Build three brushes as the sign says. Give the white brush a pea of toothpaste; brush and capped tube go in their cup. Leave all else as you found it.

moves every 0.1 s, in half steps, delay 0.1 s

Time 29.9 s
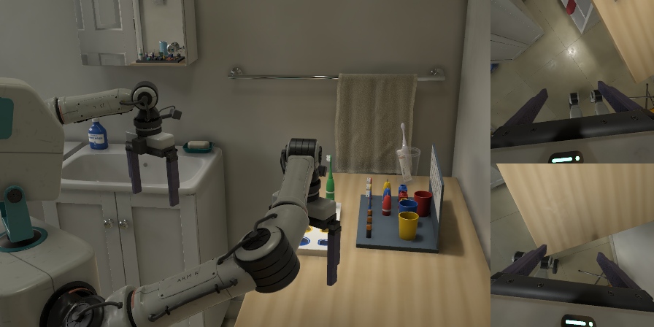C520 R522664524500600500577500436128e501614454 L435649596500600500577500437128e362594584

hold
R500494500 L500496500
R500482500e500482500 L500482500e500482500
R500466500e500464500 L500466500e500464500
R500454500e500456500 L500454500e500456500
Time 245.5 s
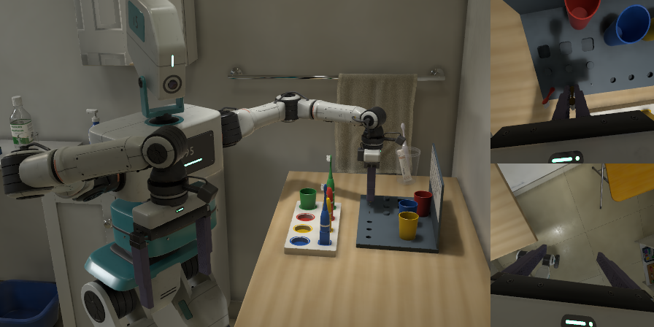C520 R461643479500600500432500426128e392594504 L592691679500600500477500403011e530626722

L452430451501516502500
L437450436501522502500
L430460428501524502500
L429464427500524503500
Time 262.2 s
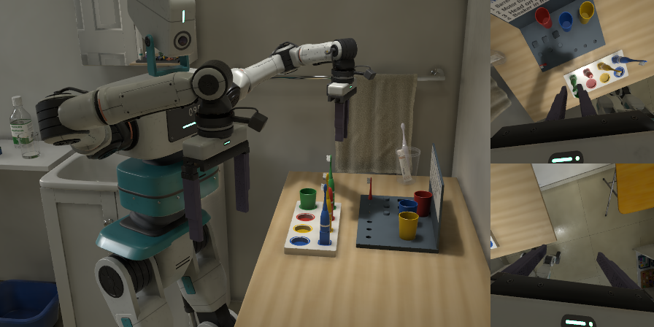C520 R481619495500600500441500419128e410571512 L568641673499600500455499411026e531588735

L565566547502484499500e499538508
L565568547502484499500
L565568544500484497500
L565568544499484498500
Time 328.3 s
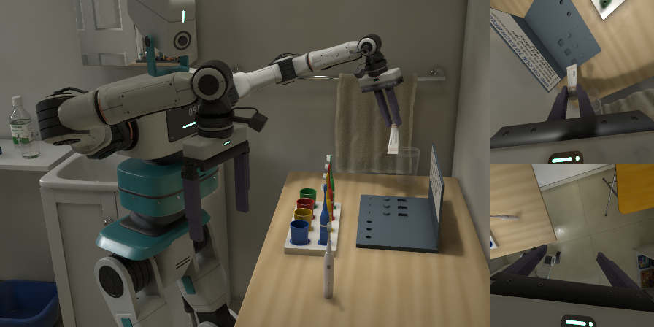C520 R481619495500600500441500419128e410570512 L612638698530594486432531566022e528599739

L438484395485536495500
L440482394485536495500
L438482395483534493500
R512500516503510497500 L438482395484534490500
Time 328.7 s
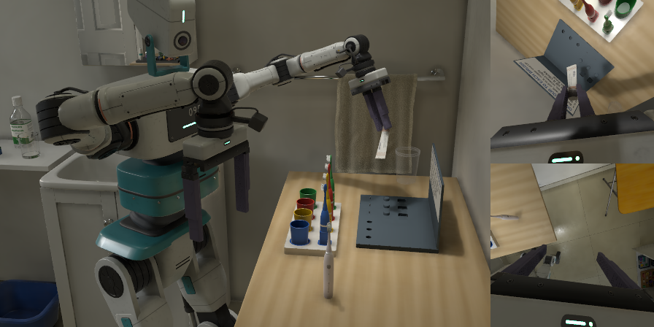C520 R481619495500600500441500419128e410570512 L599634676529591469453541578022e526600741

R527498537510522494500 L437482396485534489500
R547496563516536491500 L439482396485532489500
R559496581522548489460 L439480396484532488500
R566496591526554491460e522494504 L438480398484532488500
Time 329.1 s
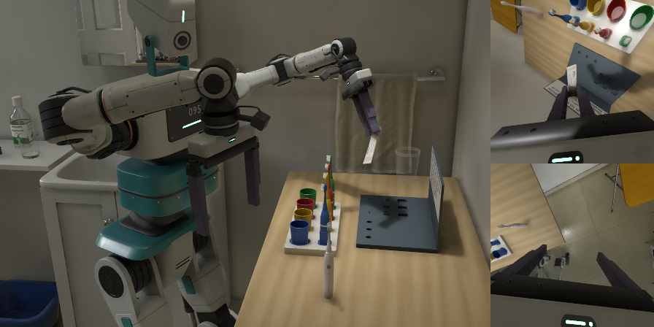C520 R487619503505600507429508430128e412570512 L586630653527584453478553582022e526600741

R568494594530554492460e524492506 L439478399484532485500
R571494594532554494500e524496506 L441478398483530483500
R568494594533554495500e522498504 L439478399483528483500e517482483
R568492594536554498460e524500503 L440478401484528482500
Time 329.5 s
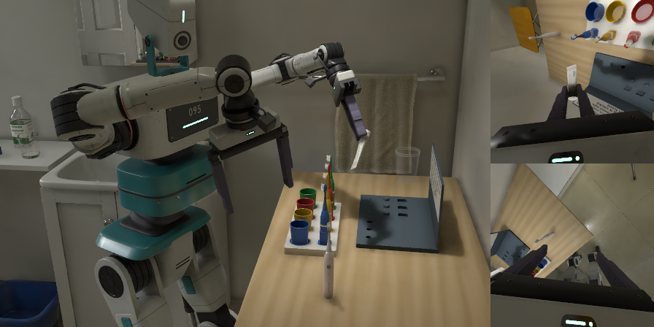C520 R502617523516596523408523468113e418569513 L572625630523575437504564577022e529598738

R568490594537552500460e525500505 L435474395482530479500
R569492591539550503472e528500508 L438478398482528479500
R569494591541548504500 L440478401482526479500
R569492591541548507500 L442478402483524478500
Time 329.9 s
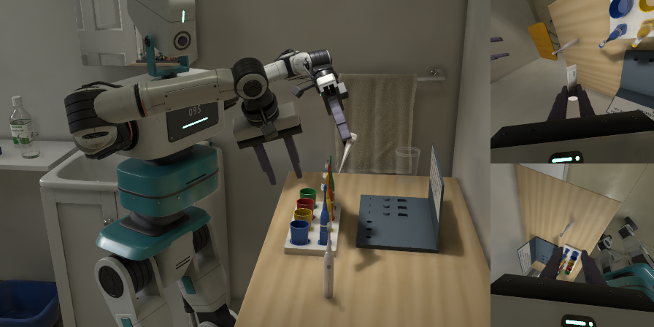C520 R517616544528587540404525513046e424569515 L559620608519563425529570565022e535593732

R567490590542546509500 L440476404482522476500
R558492579536538508500 L447478414482518479500
R544494560529528506500e523500509 L459484432486514483500e528480452
R531494539522518504500 L472488455491510489500
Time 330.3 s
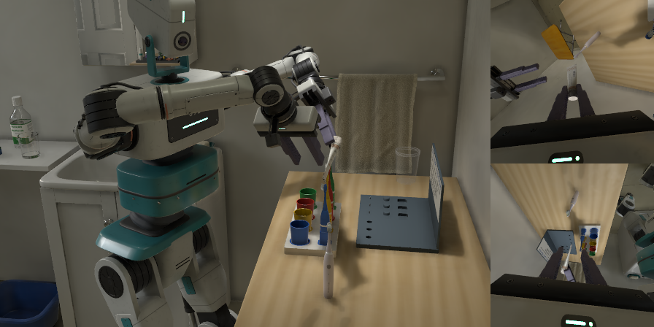C520 R531614563538576553413509549046e431570517 L546615587515550415551570550022e543588720

R517498522513510502500 L483492475495506494500
R508500512506506500500 L493498485497504497500
R504498505
L500498500499500498500
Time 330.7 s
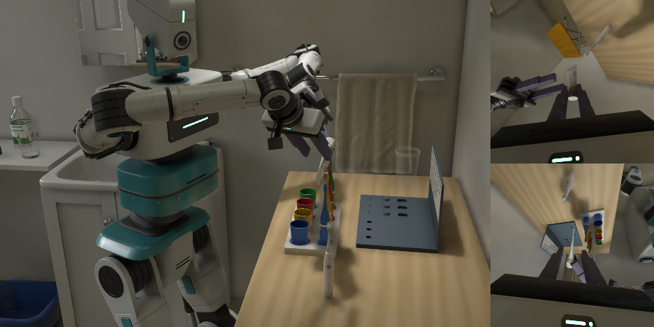C520 R536613570541571557419500558046e434569517 L542614580513545412558569544022e546586714

R500500500 L500498500
L500500500
R500500500501500502500
hold
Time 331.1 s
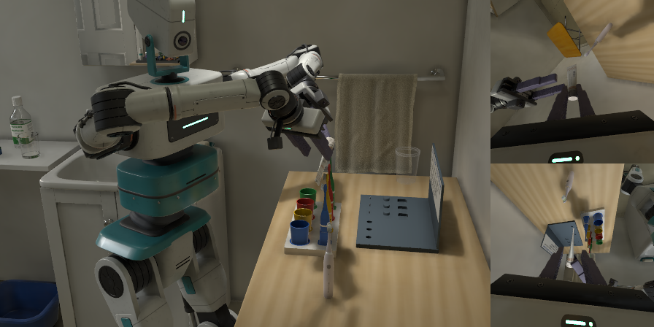C520 R536613570542571557419501558046e434569517 L541613580513544411558569543022e546586714

R500500500500500500500
hold
hold
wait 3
R508512509497494500485
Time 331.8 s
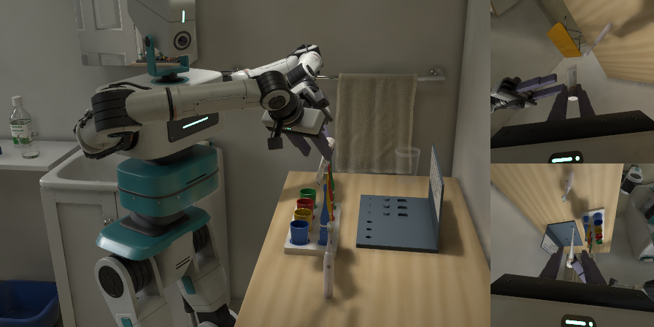C520 R536613570541571557419500559046e434570517 L542613580513544411558569543022e546586714

R516524518496488501482
R521532524497490500500
R521534527
R517530525500498500500
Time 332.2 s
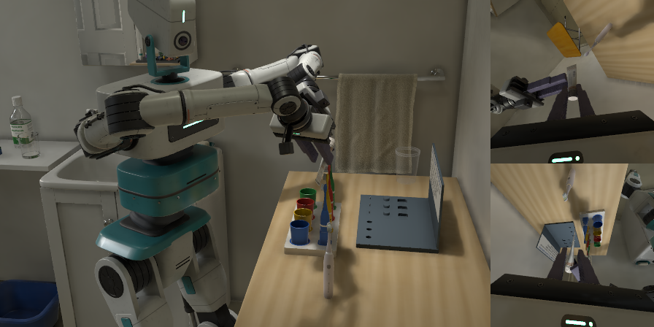C520 R539619574538572558415501553028e439571519 L542614580513544411558569543022e546586714

R513524521
R509514511
hold
hold
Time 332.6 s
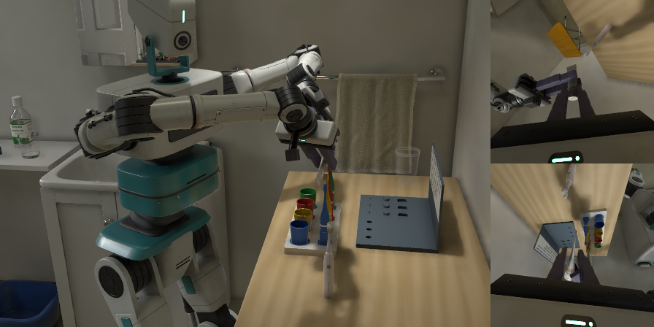C520 R542623577537572559415501553028e444573520 L542613580513544411558569543022e546586714

R498498501500500500485
hold
R500500500
hold
hold
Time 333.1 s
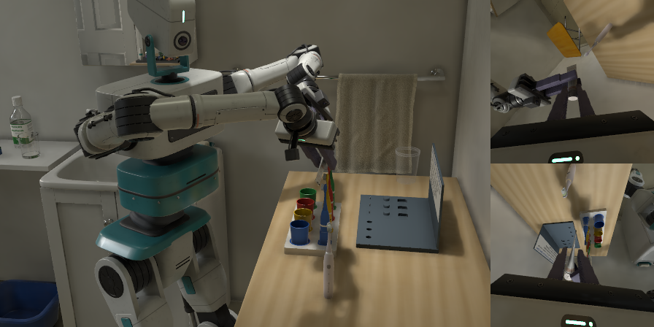C520 R541623578537572559415501553017e443573520 L542613580513544411558569543022e546586714

R500500500500500500497
hold
R500500500500500500494
R500500500500500500494
R500500500500500500505
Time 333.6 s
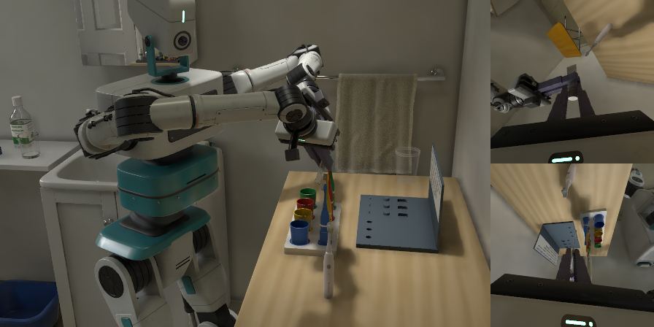C520 R542623577537572559415501553008e443573520 L542613580513544411558569543022e546586714

hold
hold
R500500500500500500497
hold
hold
